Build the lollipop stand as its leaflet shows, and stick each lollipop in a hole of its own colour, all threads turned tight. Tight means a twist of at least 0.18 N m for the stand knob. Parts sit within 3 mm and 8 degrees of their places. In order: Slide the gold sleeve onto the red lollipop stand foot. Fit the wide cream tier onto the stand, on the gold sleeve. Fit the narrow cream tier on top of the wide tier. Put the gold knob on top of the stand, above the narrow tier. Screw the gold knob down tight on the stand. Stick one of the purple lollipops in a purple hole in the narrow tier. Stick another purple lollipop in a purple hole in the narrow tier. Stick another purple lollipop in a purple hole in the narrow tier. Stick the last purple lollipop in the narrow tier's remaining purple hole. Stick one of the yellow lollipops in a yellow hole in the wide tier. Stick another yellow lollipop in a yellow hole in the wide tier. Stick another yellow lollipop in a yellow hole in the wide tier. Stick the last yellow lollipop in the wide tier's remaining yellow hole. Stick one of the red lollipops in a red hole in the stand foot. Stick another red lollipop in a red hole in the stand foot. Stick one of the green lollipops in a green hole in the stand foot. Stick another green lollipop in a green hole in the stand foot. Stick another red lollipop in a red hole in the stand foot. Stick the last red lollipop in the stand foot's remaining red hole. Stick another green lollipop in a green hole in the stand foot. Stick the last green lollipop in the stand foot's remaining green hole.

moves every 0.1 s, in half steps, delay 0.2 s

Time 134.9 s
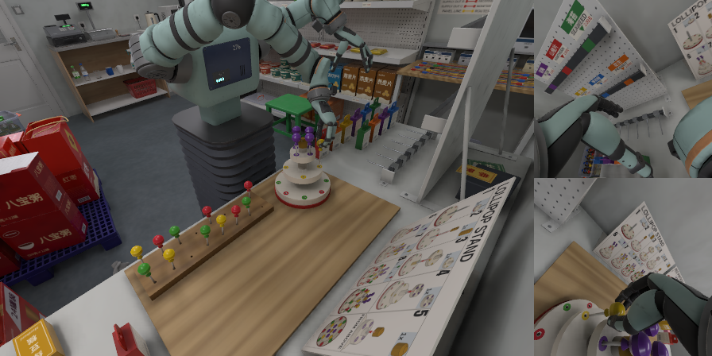C537 R538591418479598493534500406019t513522605i518555606m503554605e485503417 L563551454500600500404500528081t513510603i518411604m503410605e574500528

hold
R496496500
hold
hold
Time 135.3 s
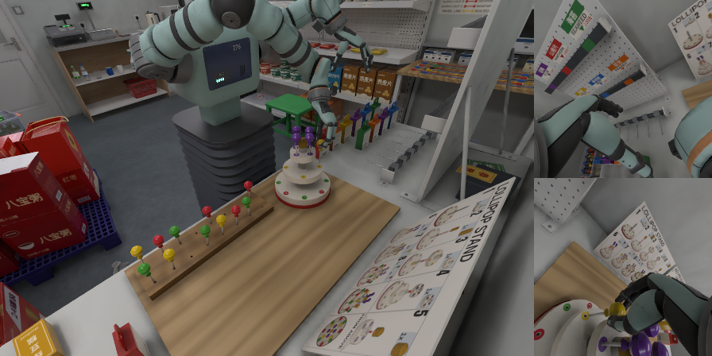C537 R538591418479598493535500406019t513522605i518555606m503554605e485503417 L563551455500600500404500528081t513510603i518411604m503410605e574500528

hold
R497504501
R497510501
R497514501
R497516501
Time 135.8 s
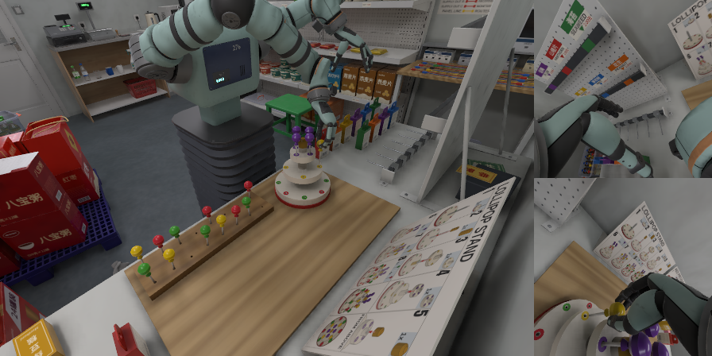C537 R538592418479598493535500406019t513522605i518555606m503554605e485504417 L563551455500600500404500528081t513510603i518411604m503410605e574500528

R497510501
hold
hold
hold
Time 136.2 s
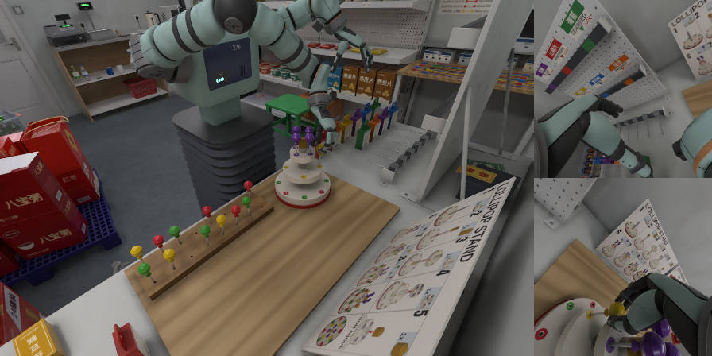C537 R538596418479598493535500406019t513522605i518555606m503554605e486506417 L563551455500600500404500528081t513510603i518411604m503410605e574500528

R497504501t500506499i500496499m500498500
R497510501t499500500i500499500m500499500
R498510499t500499500i500501500m500501500
R496506498t500499500i500502500m500502500
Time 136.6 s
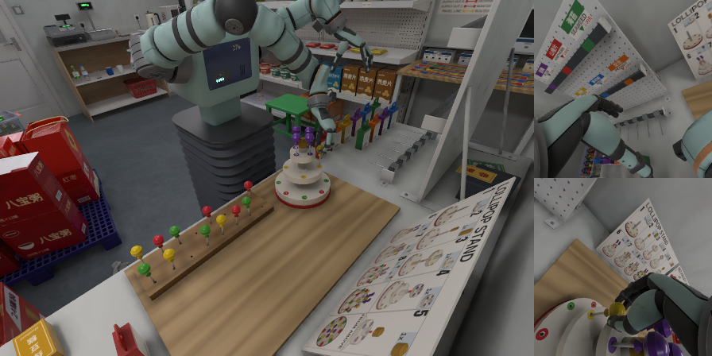C537 R538597418479598493535500406021t512521605i518555606m503554606e486507417 L563551455500600500404500528081t513510603i518411604m503410605e574500528

R496502500t500498500i500503500m500503500
Rt500498500i500503500m500503500
R497494501t501492500i500508500m500509500
R498490499i500508499m500509499
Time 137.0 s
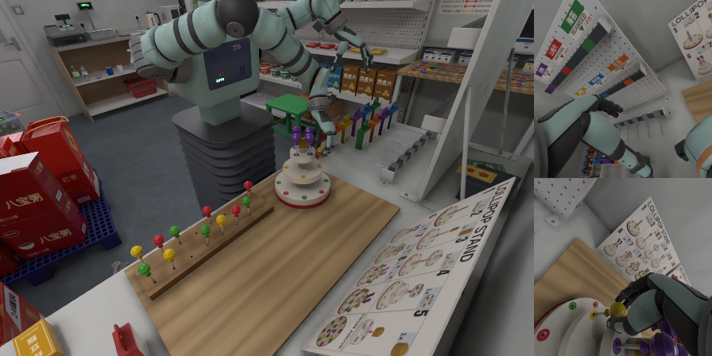C537 R538598418479598493535500406025t512519605i518558606m503557606e487508417 L563551455500600500404500528081t513510603i518411604m503410605e574500528

R501480498
R504470493
R506462476501498498500t500500499
R505456455503494495500
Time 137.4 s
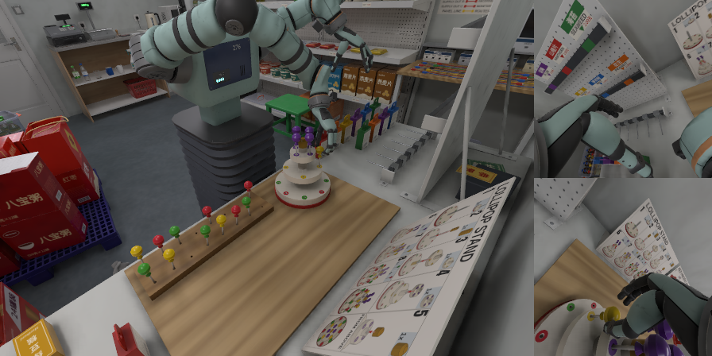C537 R539595417479598493534500406040t513513605i518565605m503566605e486506417 L563551455500600500404500528081t513510603i518411604m503410605e574500528

R497454432502492492500
R482458417502492492500
R460476416505490491500
R438494422505490491500
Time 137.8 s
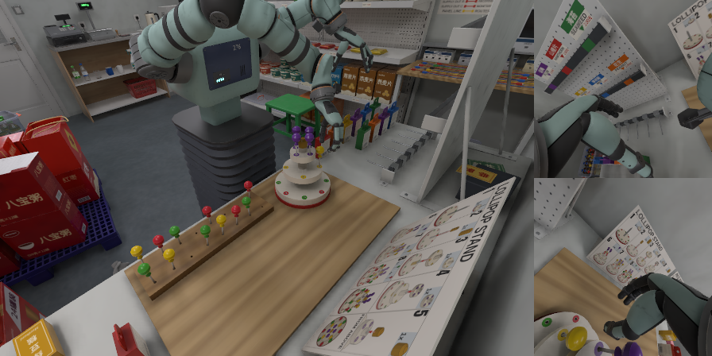C537 R539585404484599494539500408040t513513604i518566605m503566605e477500406 L563551455500600500404500528081t513510603i518411604m503410605e574500528

R423508432505490491500
R415518444506488489500
R411524455506488489500
R408530460508488490500
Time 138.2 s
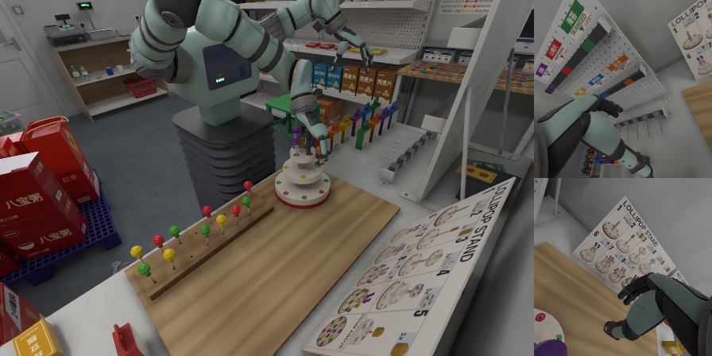C537 R523587388493600497548501412040t513513604i518566605m503566605e459498389 L563551454500600500404500528081t513510603i518411604m503410605e574500528

R406532464508488490500
R406534468508488490500
R406534471508488490500
R407536474508488490500
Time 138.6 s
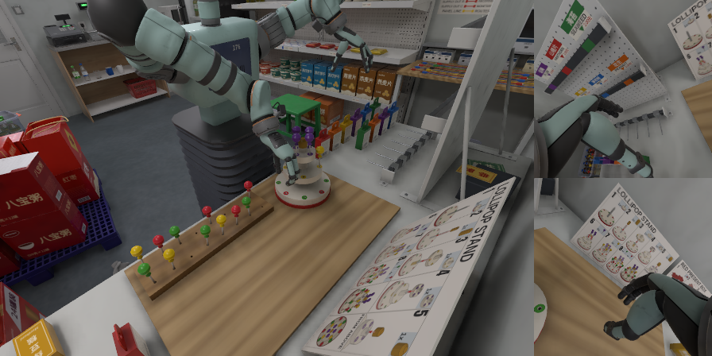C537 R501596379502600503557501418040t513513604i518566605m503566605e435504377 L563551454500600500404500528081t513510603i518411604m503410605e574500528

R405536477508488493500
R404536479508490493500
R406536480507490492500
R409536482506490494500
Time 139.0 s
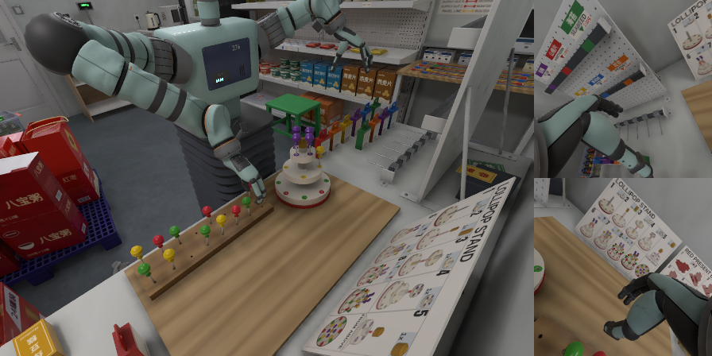C537 R482603375507599508563502422040t513513604i518566605m503566605e409512374 L563551454500600500404500528081t513510603i518411604m503410605e574500528

R425530486505494496500
R444524490504496497500e440522517
R471512495
R491502500
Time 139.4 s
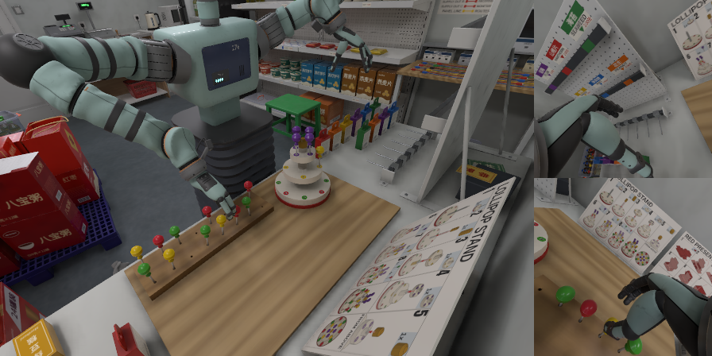C537 R465611371510599513568503426040t513513604i518566605m503566605e390517378 L563551454500600500404500528081t513510603i518411604m503410605e574500528

hold
R501496503
R499498502t500503500i499498500m500498500
R501508503t500505500i499495500m500495500
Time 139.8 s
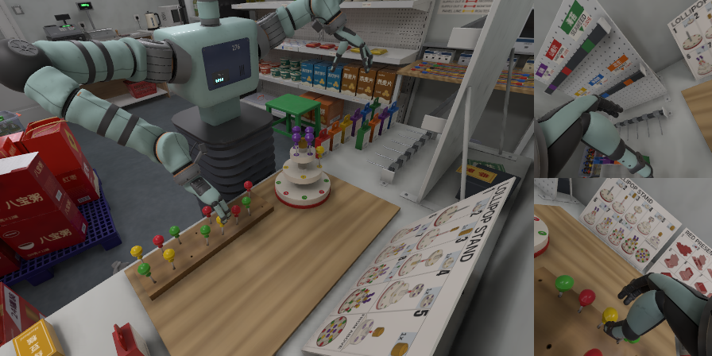C537 R465611371510599513568503426040t513513604i518566605m503566605e389518379 L563551454500600500404500528081t513510603i518411604m503410605e574500528

R501518503498500499500
R499522502t500504500i500496500m500496500
R499520502t500503500i500496500m500496500
R500510504t500503500m500496500
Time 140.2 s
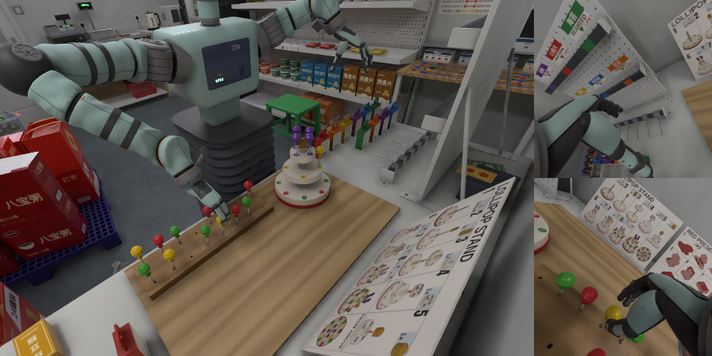C537 R465615371510599512568502426031t513518604i517561605m503561605e391521377 L563551454500600500404500528081t513510603i518411604m503410605e574500528

Rt500503500i500497500m500496500
Rt499503500i500497500m500496500
Rt499503500i500497500m500496500
Rt500503500i500497500m500496500
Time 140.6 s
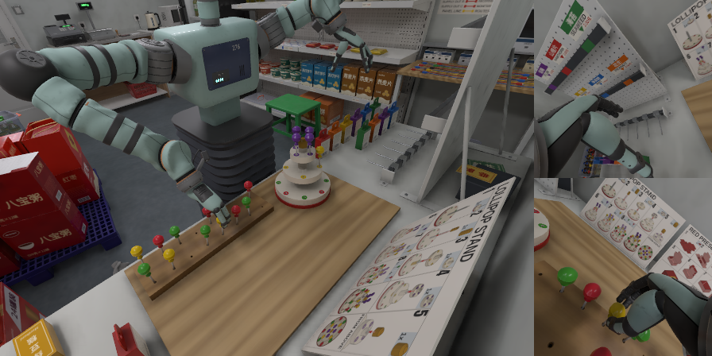C537 R465617371510599512568502426023t513521604i517557605m503556605e391522377 L563551454500600500404500528081t513510603i518411604m503410605e574500528

R497498501501500498500t500499500i500496500m501500500
R494496499504500493500t500502500i500501500m501500500
R490492497505500487500t500506498i500499499m500499499
R492478498t501511498i500497499m500497499
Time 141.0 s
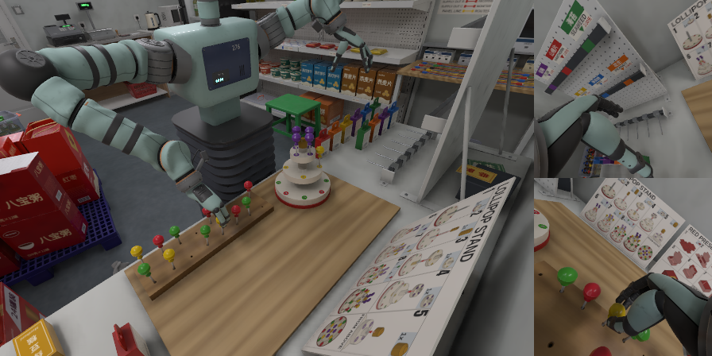C537 R464617371512598514568502426022t513520604i518555605m504555605e390522378 L563551454500600500404500528081t513510603i518411604m503410605e574500528

R497460501502498496500t501508498
R511446501501496498500t500506499
R525438500500492500500m500496499
R546434503500488500500i500496499
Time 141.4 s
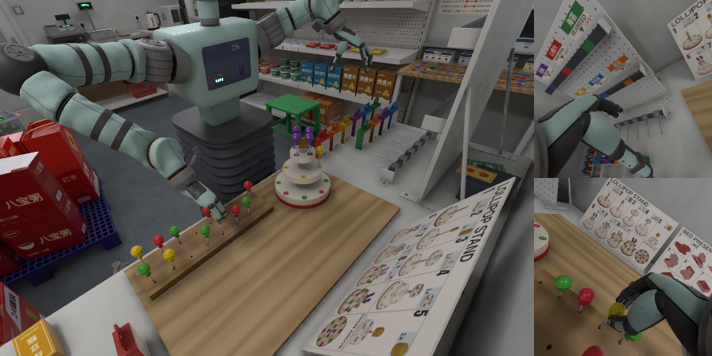C537 R465609370517597515569500428020t513523604i518556605m503555605e385518381 L563551454500600500404500528081t513510603i518411604m503410605e574500528

R566434509500484500500
R577442518499480502500
R583452528500478500500
R582466541500478500500
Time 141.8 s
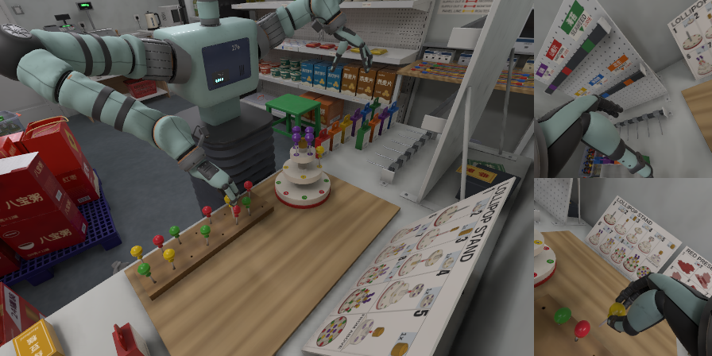C537 R478596372514598517577500436020t513522604i518555605m503555605e393511379 L563551454500600500404500528081t513510603i518411604m503410605e574500528

R582476550500478500500
R581482556501476498500
R576488560499476497500t500507498
R574492564498478499500t500508498i499495499
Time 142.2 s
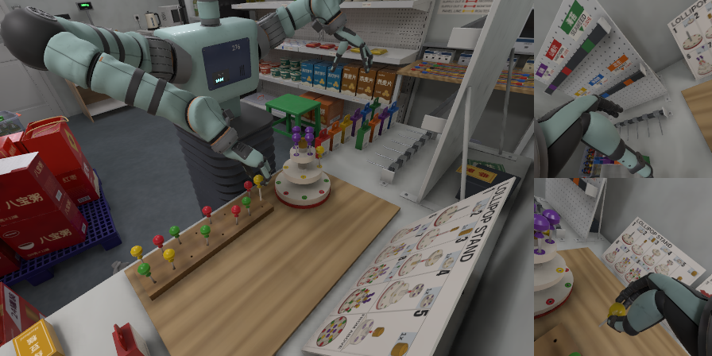C537 R497591382511597520587501451020t513522604i518555605m503555605e410507375 L563551454500600500404500528081t513510603i518411604m503410605e574500528

R573494566500480500500t500510498
R573496566501480498500e590496506
R570498564501482498500i500494499m500495499
R557496554501486498500
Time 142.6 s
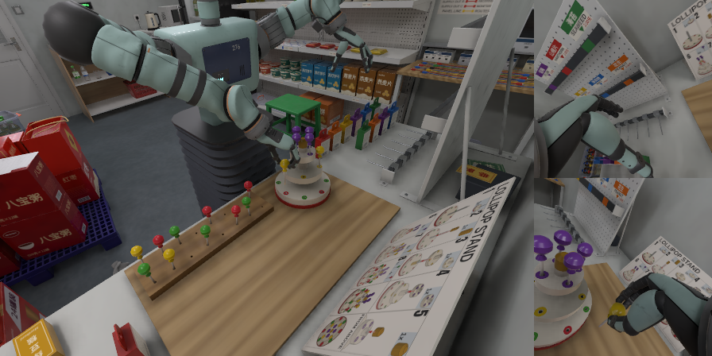C537 R513590396507598521594500466019t513523604i517555605m503555605e429506375 L563551454500600500404500528081t513510603i518411604m503410605e574500528

R541496541499492497500
R521498521
R503498506
hold
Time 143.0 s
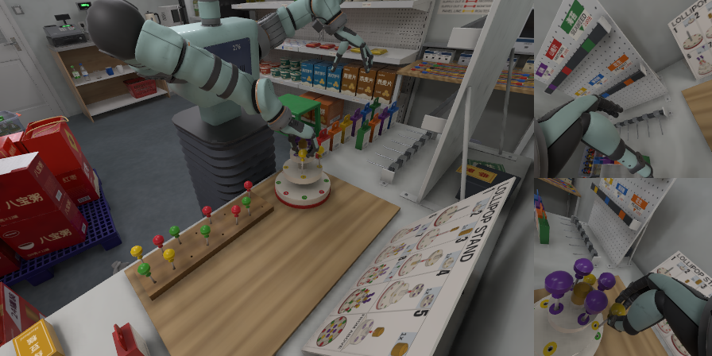C537 R523590405506598521596500473019t513523604i518555605m503555606e441507377 L563551455500600500404500528081t513510603i518411604m503410605e574500528

hold
hold
hold
hold
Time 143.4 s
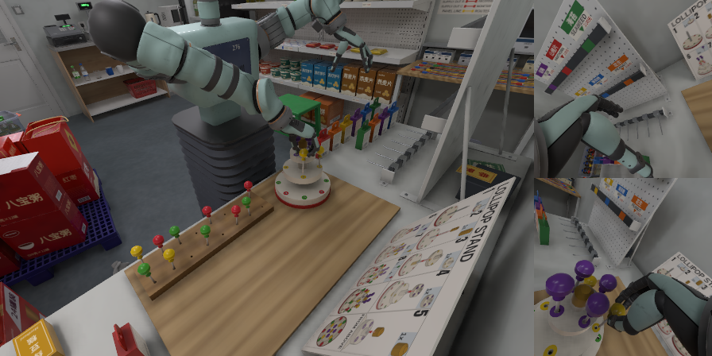C537 R523590405507597521596500473019t513523604i518555605m503555606e441507377 L563551454500600500404500528081t513510603i518411604m503410605e574500528

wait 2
R498504504498498499500
R499512506496498498500
R500520504
R500522504
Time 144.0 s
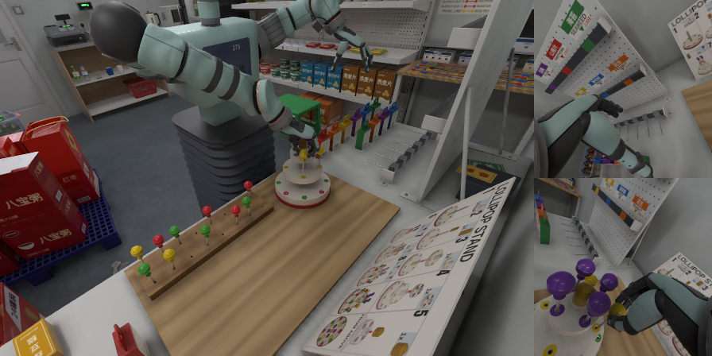C537 R523592406507598520596499473019t513523604i518555605m503555606e441509377 L563551454500600500404500528081t513510603i518411604m503410605e574500528

R499514502
hold
hold
hold
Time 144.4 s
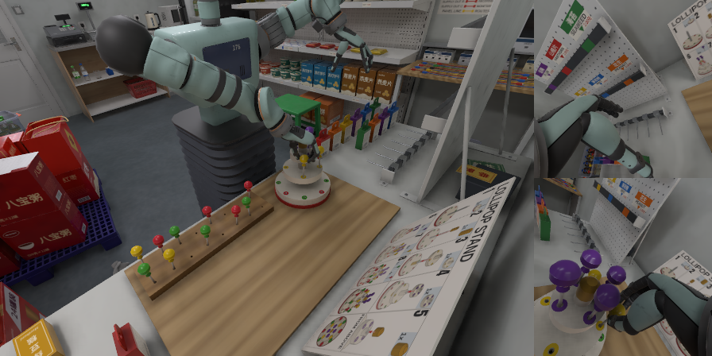C537 R524595406507598520596498473019t513523604i518555605m503555606e441513376 L563551454500600500404500528081t513510603i518411604m503410605e574500528

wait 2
R497504501t500507499i500496499m501497499
R497510501t500502500i500499500m500499500
R499510502t500499500i500501500m500501500
R499506502t500499500i500502500m500502500
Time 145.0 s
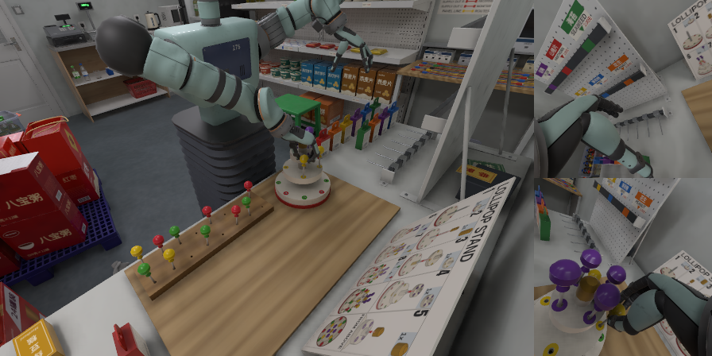C537 R523597406507598520596498473020t513522605i518555605m503555606e442514375 L563551454500600500404500528081t513510603i518411604m503410605e574500528

R497502501t500498500i500502500m500502500
Rt500498500i500503500m500503500
R497494501t500494500i500506500m500508500
R497490501t500493500i500508500m500509500
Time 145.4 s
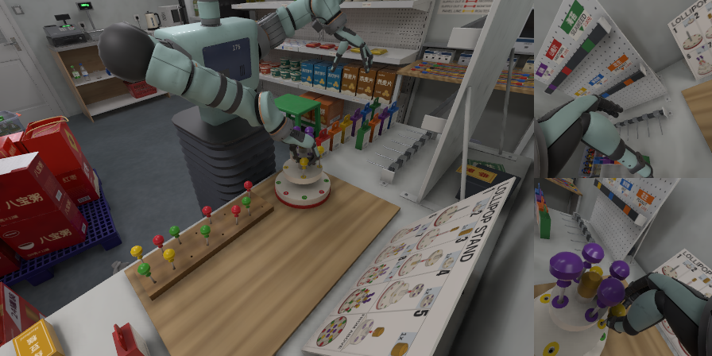C537 R524598406507598520596498473024t512520605i518557605m503557606e442515375 L563551454500600500404500528081t513510603i518411604m503410605e574500528

R495482497
R488476489497502501500m500503499
R473478471496504503500
R455480452496506503500e457472499
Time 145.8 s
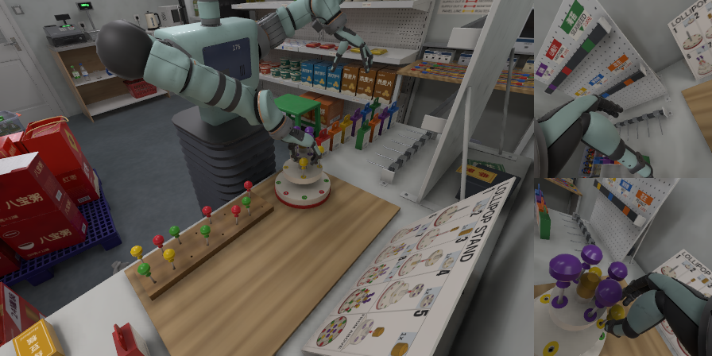C537 R523595405507598520596498473038t512514605i518565606m503566606e440512375 L563551454500600500404500528081t513510603i518411604m503410605e574500528

R437486445494510503500e440474497
R424490440491512504500e429480497
R418498441490514506500e428488499
R416504445489514508500
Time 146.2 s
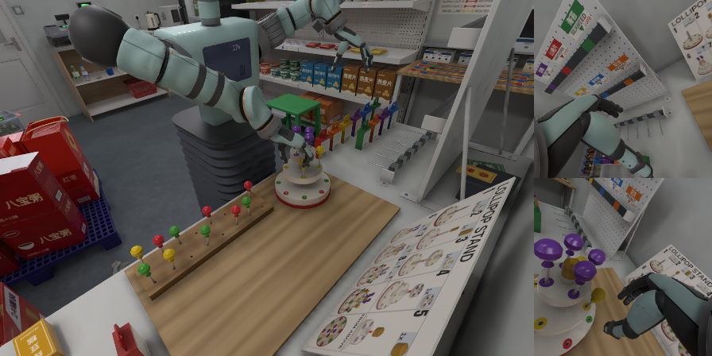C537 R512592394506599515595499467039t512513605i518565606m503566605e426507375 L563551454500600500404500528081t513510603i518411604m503410605e574500528

R415508446488514509500
R415512446488516509500
R416516449488518509500
R415518451488518509500
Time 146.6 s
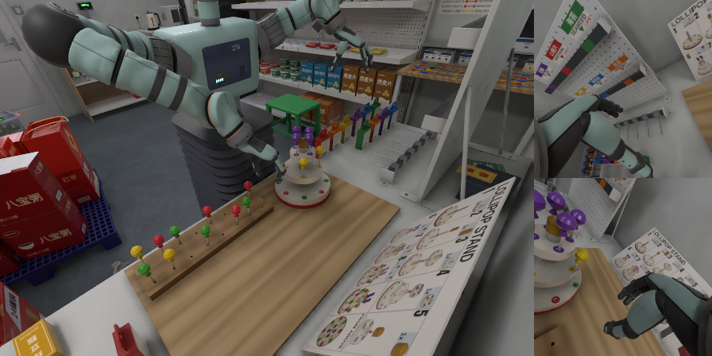C537 R491594379502600505590500456039t512513605i518565606m503566605e409508375 L563551454500600500404500528081t513510603i518411604m503410605e574500528

R416520449488516509500
R416522449488516509500
R417522452488516509500e443522516
R419522453490516510500e447524517
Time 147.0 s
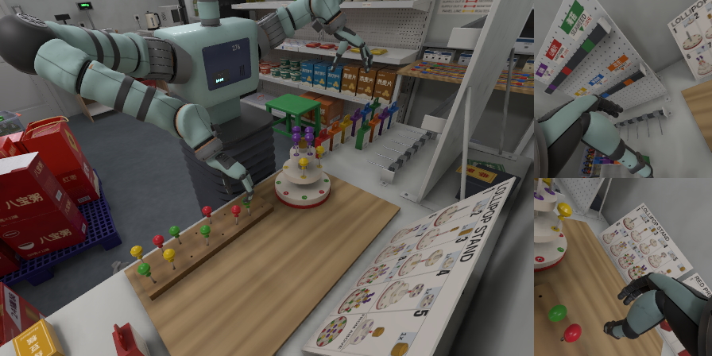C537 R475598368497600497584501446039t512513605i518565606m503566605e394511378 L563551454500600500404500528081t513510603i518411604m503410605e574500528

R418522450490516510500
R418524450490516510500
R419526453492514510500
R422526455493512508500
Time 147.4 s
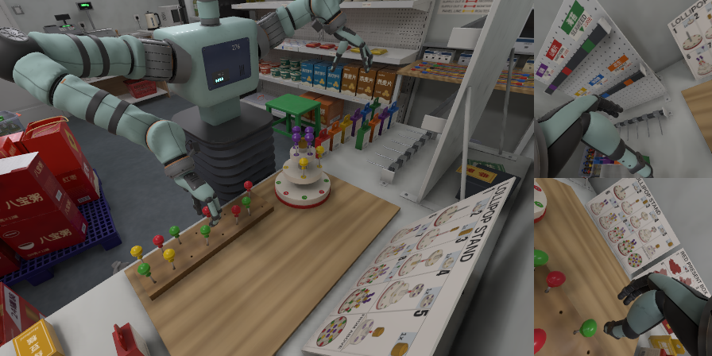C537 R456604357489599491577503436039t512513605i518565606m503566605e383515383 L563551454500600500404500528081t513510603i518411604m503410605e574500528

R434522461494510506500
R450516470495506504500
R474506485498502504500
R492500498499502502500
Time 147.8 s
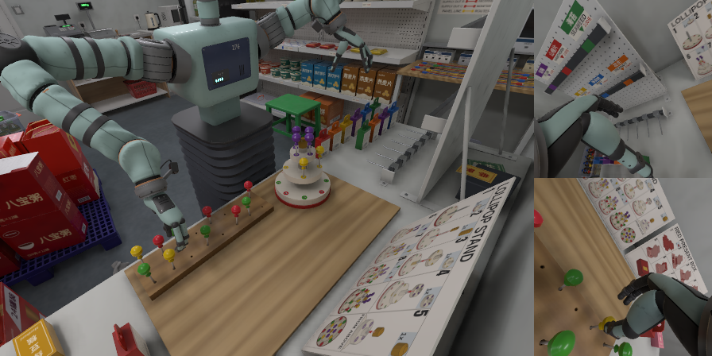C537 R440610347483598488571503429039t512513605i518565606m503566605e378516386 L563551454500600500404500528081t513510603i518411604m503410605e574500528

hold
hold
hold
hold
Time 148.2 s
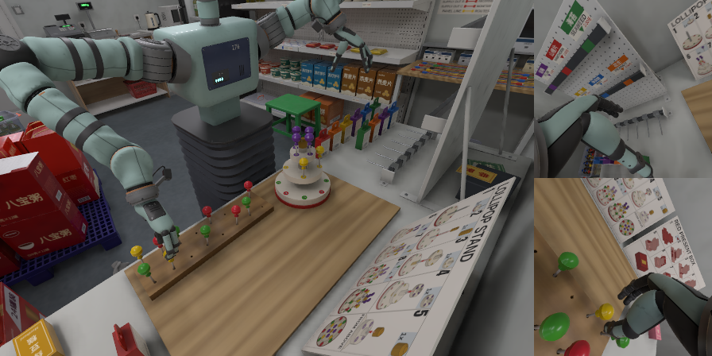C537 R438611346482598487570504429039t512513605i518565606m503566605e378516386 L563551454500600500404500528081t513510603i518411604m503410605e574500528

R501496503
R503494504
hold
hold
hold
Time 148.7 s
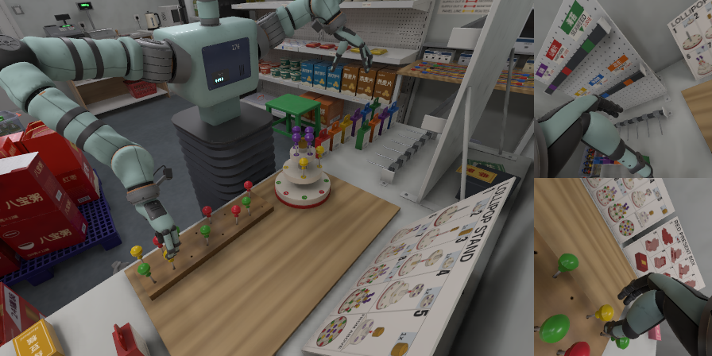C537 R438611346482598487570504429039t512513605i518565606m503566605e378516386 L563551454500600500404500528081t513510603i518411604m503410605e574500528

R498512504t500507500i500494500m500495500
R496526503498498499500
R496526503t500507500m500495500
R498520504t500506500i500494500m500495500
R499510502t500505500i500494500m500495500
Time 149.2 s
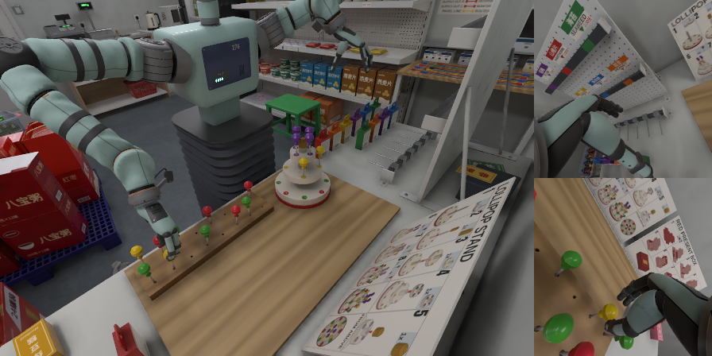C537 R438615346482597487571503429030t512519605i518560606m503562605e380518384 L563551454500600500404500528081t513510603i518411604m503410605e574500528

Rt500505500i500494500m500495500
Rt500500499i500499499m500495500
Rm500495500
Rt501504499i500497499m501500500
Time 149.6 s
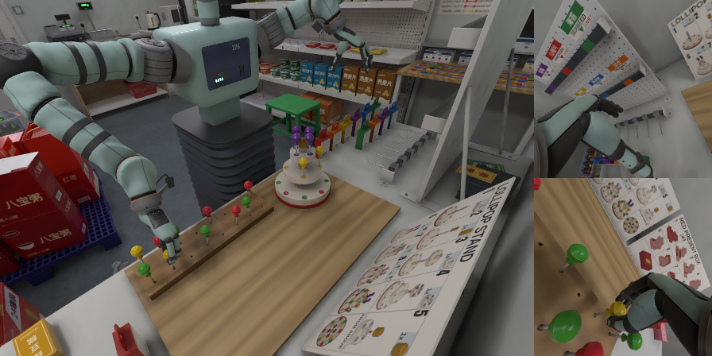C537 R437617346482598487571503429021t512522605i518556606m503556605e380519383 L563551454500600500404500528081t513510603i518411604m503410605e574500528

R499498502501500498500t501509498i500494499
R496496500502500492500t501512498i500493499m500500499
R491490500504500489500m500498499
R493474501502500492500i499493498
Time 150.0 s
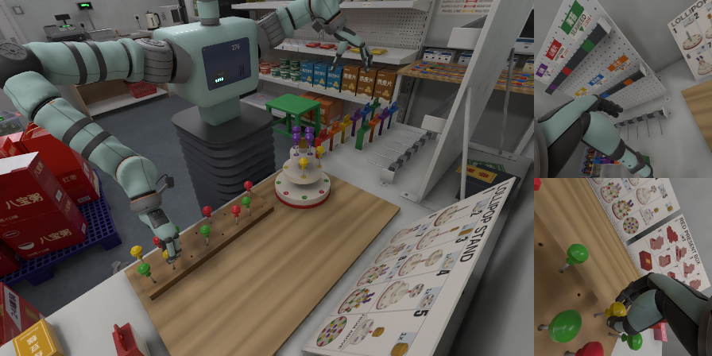C537 R437617346484598487571502429020t513523604i518556605m504556605e380519384 L563551454500600500404500528081t513510603i518411604m503410605e574500528

R499456502t501509498i499492498m500497499
R514440508500496500500
R530430516500492500500
R552430526500490500500
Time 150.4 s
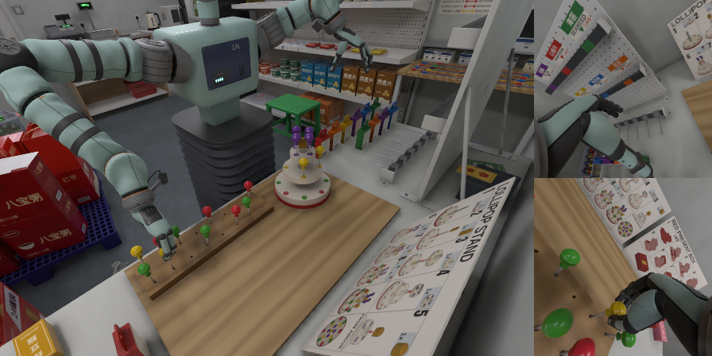C537 R438609346489599488572500430019t513523605i518556605m503556605e375516388 L563551454500600500404500528081t513510603i518411604m503410605e574500528

R570434534500486500500t501510498i499491498m500497499
R578440541500484500500t501512497m500496499
R581446547501484498500
R581452552501482498500t501511497m500497499
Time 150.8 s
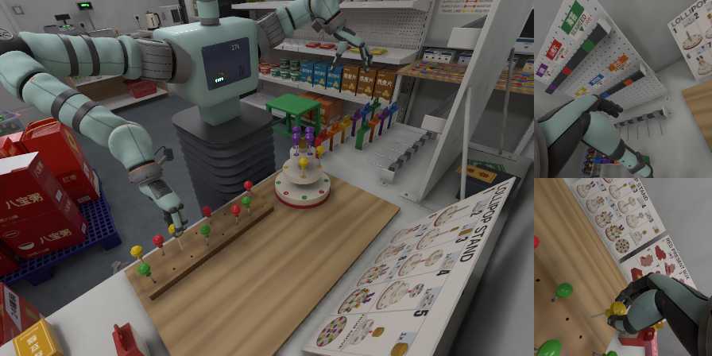C537 R450596351490599487577500436019t513523605i518555606m503555605e376513388 L563551454500600500404500528081t513510603i518411604m503410605e574500528

R578456557500480500500t501513497
R576458560500480500500e555480475
R576460565500480500500e559478476
R574462568500480500500t501512497i500491497e561482477
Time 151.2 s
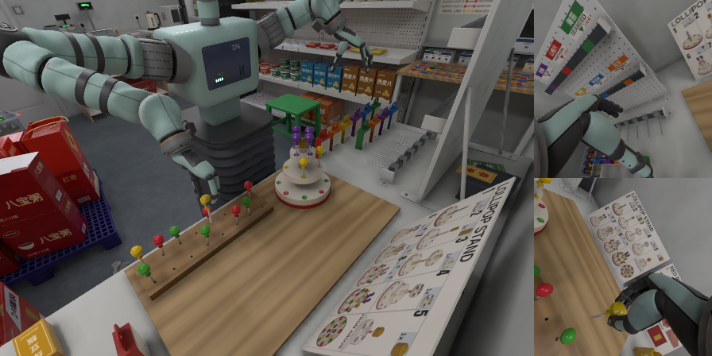C537 R468586363491599486585500448019t512523605i518555606m503555605e386510383 L563551454500600500404500528081t513510603i518411604m503410605e574500528

R572466572503478499500e566480479
R569468574503478499500
R564470579500478500500
R559474583500478500500
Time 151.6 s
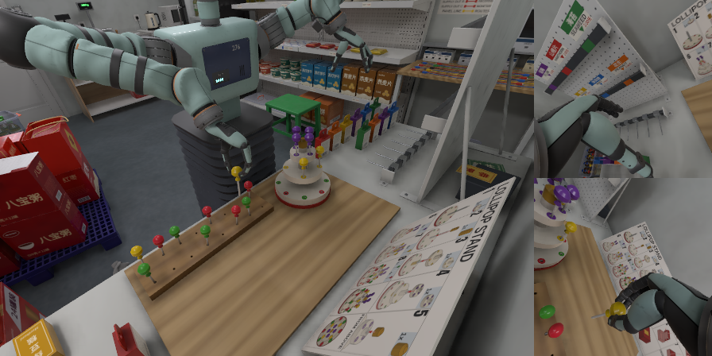C537 R484579378493599485593501462019t512524605i518555605m503555605e400505378 L563551454500600500404500528081t513510603i518411604m503410605e574500528

R557476587501478498500
R554480589501478498500e581478502
R550484592501478498500e585476508
R545488596501480498500
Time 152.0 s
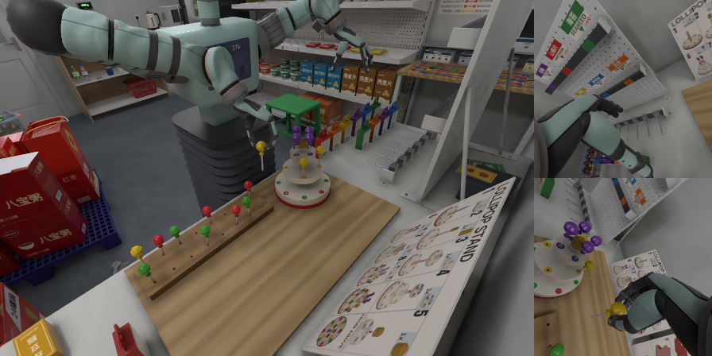C537 R499573399496599484598501481019t512524605i519555605m503555605e418500377 L563551454500600500404500528081t513510603i518411604m503410605e574500528

R540494597501480498500
R535504597500480500500
R534512596500480500500
R534526587501482498500
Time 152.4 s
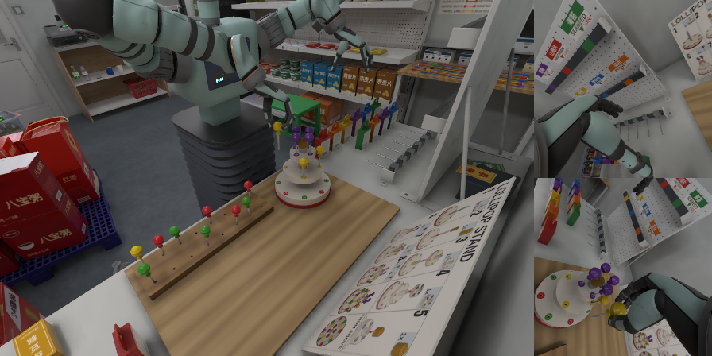C537 R509573420499599483600501496019t512524605i519555605m503555605e438497381 L563551454500600500404500528081t513510603i518411604m503410605e574500528

R535542574503484499500t503512497
R539556545503486499500
R542562514501488498500
R537556491501490498500
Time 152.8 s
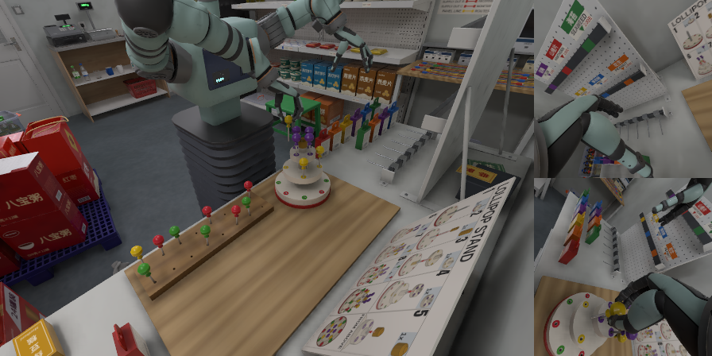C537 R517580435500599484600501507019t512523605i519555605m503555605e457504386 L563551455500600500404500528081t513510603i518411604m503410605e574500528

R530544478501494498500e511540492
R517522482
R502504492499498497500
Rt501510497
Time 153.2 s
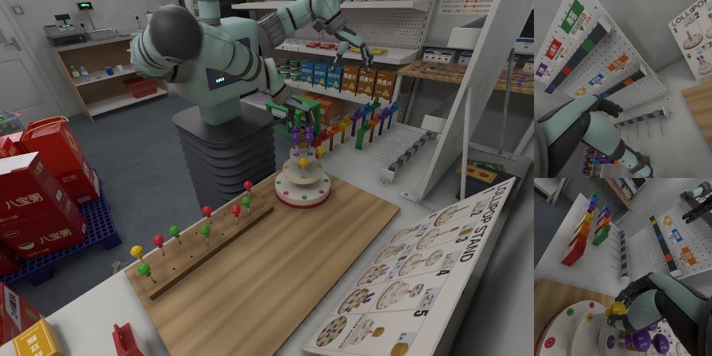C537 R525592434501599484599501513019t513523605i519555605m503555605e461512385 L563551454500600500404500528081t513510603i518411604m503410605e574500528

R497498501t501509498i499492498m501498499
hold
R498504499502500501500i499493498
R496510498503500499500
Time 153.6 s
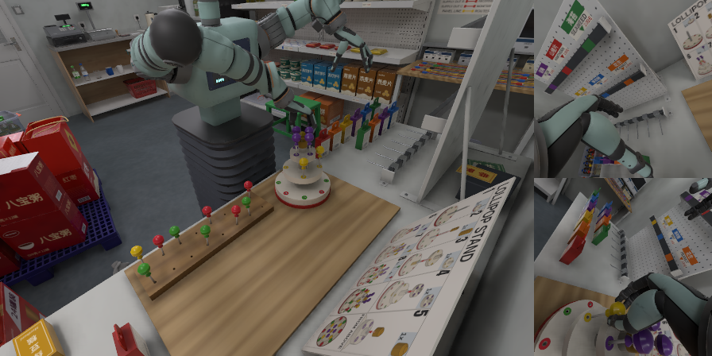C537 R525592433502599484599500514019t513523605i518555605m503555605e461513385 L563551455500600500404500528081t513510603i518411604m503410605e574500528

R496514500
R496514500
R497508501
hold
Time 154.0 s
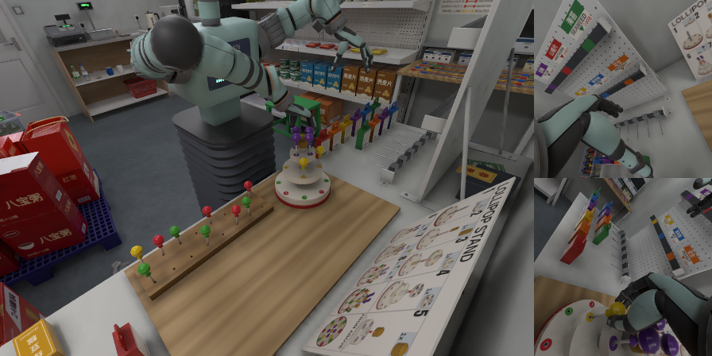C537 R525595433502599486599500514019t513523605i518555605m504555605e461516384 L563551454500600500404500528081t513510603i518411604m503410605e574500528

hold
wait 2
R496496500
hold
R496498500
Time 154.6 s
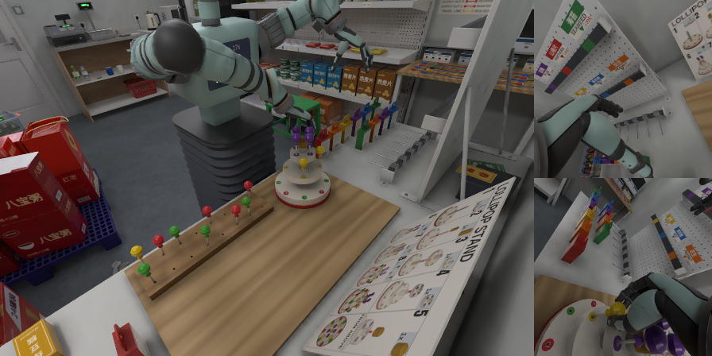C537 R525596433502599486599500514019t513523605i518555605m504555605e461517384 L563551454500600500404500528081t513510603i518411604m503410605e574500528

hold
hold
hold
Re495524493
